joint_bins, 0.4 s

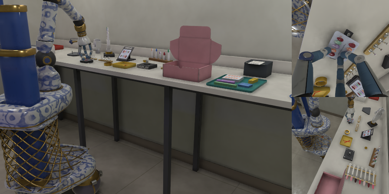R joints 47 8 45 115 -13 49 28, 470 -55 840, 18 -8 -98, 90 -39 20, 19, tips 0 -35 147, 8 4 147, -7 4 147. Torso joints 332. Base. Camera -1297 -922 1153, 92 24 -30, 24 -97 -1

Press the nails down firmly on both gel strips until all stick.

127 129 128 127 127 128 129 33 128 127 127 128 128 128 128 128 128 128 128 128 128
